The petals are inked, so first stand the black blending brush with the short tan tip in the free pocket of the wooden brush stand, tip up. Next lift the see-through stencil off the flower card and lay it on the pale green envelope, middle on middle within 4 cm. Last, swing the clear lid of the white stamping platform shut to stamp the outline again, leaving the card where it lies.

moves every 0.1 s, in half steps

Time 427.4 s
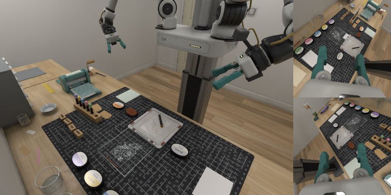C535 R459569465536557426407519468072e483473507 L546555347429566524534503594072e587471396

R501498502 L501498502
R501502502 L502502501
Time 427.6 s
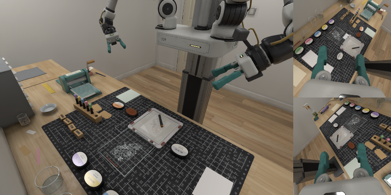C535 R459569465536557426407519468072e483473507 L546555347429566524534503594072e587471396

R501512502e500514500 L502512501e500516500
R502528501e500530500 L502526501e500530500
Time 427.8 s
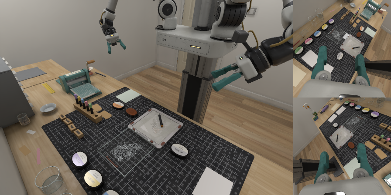C535 R459571465536557426407519468072e482474507 L546557347429566524534503594072e587472396

R502540501e500542500 L501540502e500542500
R502550501e494550498 L501552502e499548496
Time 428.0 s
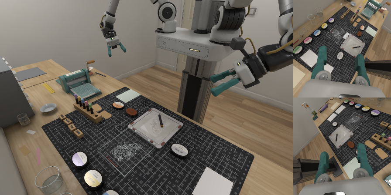C535 R459574465536557426407519468072e482478507 L546561347429566524534503594072e587476396

R501552502e494550498 L501552502e499550496
R501550502e496550499 L502548501e499548498
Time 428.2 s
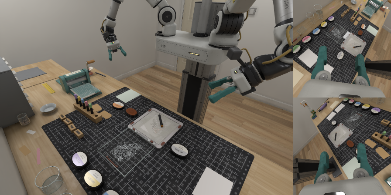C535 R459580465536557426407519468072e482483507 L546566347429566524534503594072e587481395

R501544502e500546500 L502542501e500546500
R502544501e500546500 L501544502e500546500
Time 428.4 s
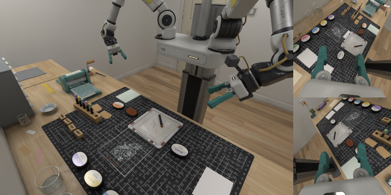C535 R459586465536557426407519468072e481488507 L546572347429566524534503594072e587486395

R502542501e500546500 L501544502e500546500
R502544501e500546500 L501544502e498546499
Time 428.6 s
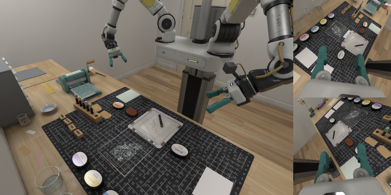C535 R459591465536557426407519468072e481493507 L546577347429566524534503594072e587491395

R501544502e500546500 L502542501e500546500
R501544502e500546500 L502542501e500546500
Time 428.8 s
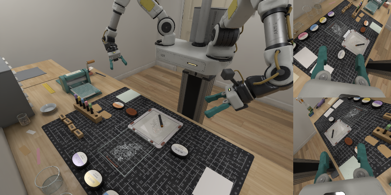C535 R459596465536557426407519468072e481497507 L546582347429566524534503594072e587495395

R501544502e500546500 L501544502e500546500
R502538501e502542499 L501540502e499544502
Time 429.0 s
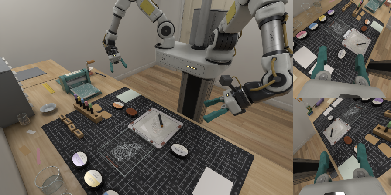C535 R459600465536557426407519468072e482502507 L546586347429566524534503594072e587500395

R502528501e507536498 L501528502e500538506
L502512501
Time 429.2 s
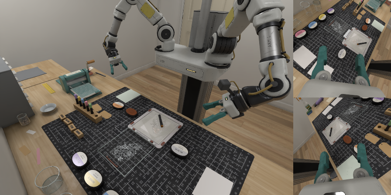C535 R459603465536557426407519468072e482506507 L546589347429566524534503594072e587504396

R501502502
hold
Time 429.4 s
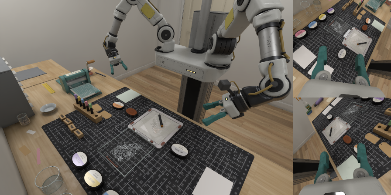C535 R459603465536557426407519468072e483506506 L546589347429566524534503594072e587505396

hold
hold
hold
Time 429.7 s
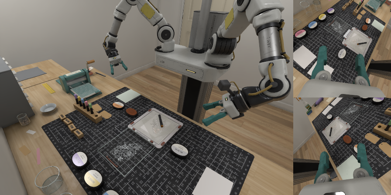C535 R459603465536557426407519468072e483506507 L546589347429566524534503594072e587505396

R524512477513502505460 L506518516510492494460
R549524453527504509460 L509536529522484487460
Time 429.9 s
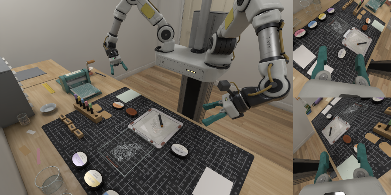C535 R461604463535560428407518470072e484505505 L546590348429566524532500595072e587505396

R565530441532504512460 L511546536527482482460
R565528441534504513500 L512546534529482483460
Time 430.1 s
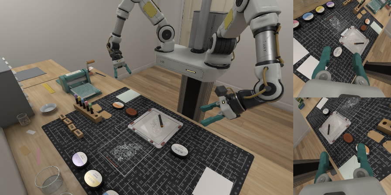C535 R467607457532569435405518473072e487502501 L547595352431568526525489596043e586505396

R563528442534502513500 L509544536527480482460
R562528444534504513472 L509544537527480482468
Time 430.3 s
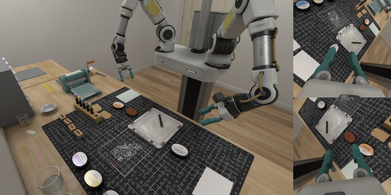C535 R472609452529575441405517475046e491500496 L548599354433569528520481596032e585506395

R562528444534504513500 L509544537527482482500
R563526442534504513500 L509544536529482483500
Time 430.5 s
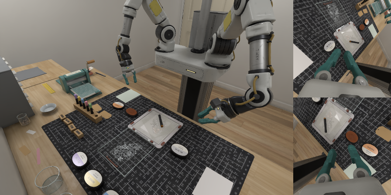C535 R480613445524584452403516479030e494499491 L549604359436570531510468594000e584507394

R563528442534504513500 L511546536527480482500
R563526442532504512500 L509546537527480482500
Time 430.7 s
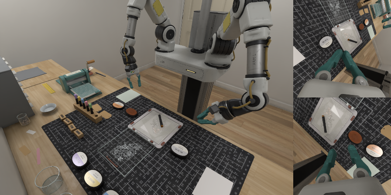C535 R484615440521589460403514482030e498499484 L550608361437571533503460592000e582509392

R563526442532504512500 L509544537527480482500
R563526442534504513500 L509544537527480482500
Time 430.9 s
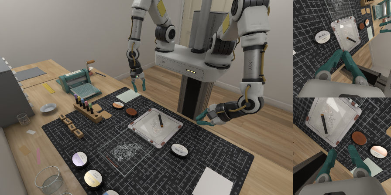C535 R492619433516595473402512485030e503499476 L551614366440571536492450586000e581511391

R563526442534504513500 L511544536527482482500
R562526444532504512500e613538408 L509542536527482482500
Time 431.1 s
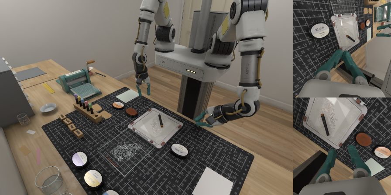C535 R497621428512597481401510487030e513502466 L551617368441571538485444581000e580514389

R562528444532504512500e624552414 L509542537527482482500
R564530444532504512500e627566426 L508542539527482482500
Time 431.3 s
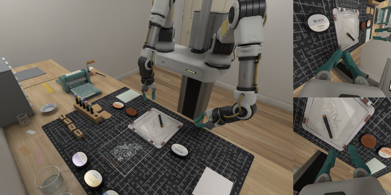C535 R504625421507600495401507490030e525506457 L553623373443570542474436572000e578517388

R564534444532504512500e614580437 L508544539529480483500
R562542446528504511500e597590447 L507544537527480482500
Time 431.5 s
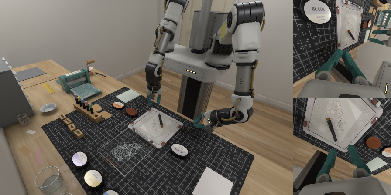C535 R511628415503600506400503492030e537514451 L553628376444569546466431563000e577520386

R554558450521502507500e572596455 L507544537527480482500
R546566458513500505500 L507540535525482484500
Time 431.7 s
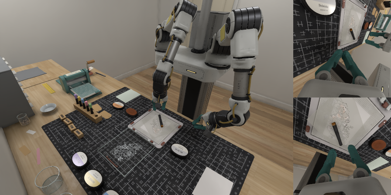C535 R515632411500599513400501493030e545523446 L554631379445568548459428556000e576524384

R529548477 L506524524517488490500
L501508511
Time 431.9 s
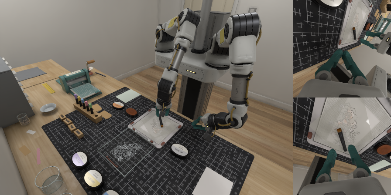C535 R520640406498598518400499493030e547531444 L555636382445567551452426546000e575527383

hold
hold
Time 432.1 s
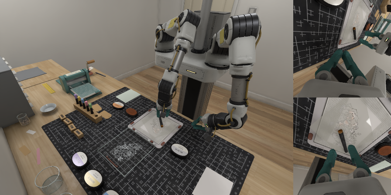C535 R520640406498598518400500493030e547531443 L555636383445567551451425545000e575527382

hold
hold
hold
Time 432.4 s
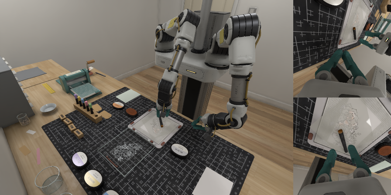C535 R520640406499599517400500493030e547531443 L555636383445567551451425545000e575527382

R499498504 L501496504
R499496504
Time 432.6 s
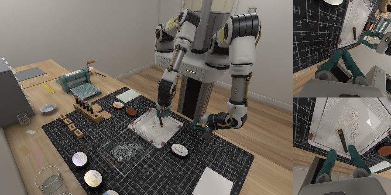C535 R520640406499599517400500493030e547531443 L555636383445567551451425546000e575527383

hold
L499498502
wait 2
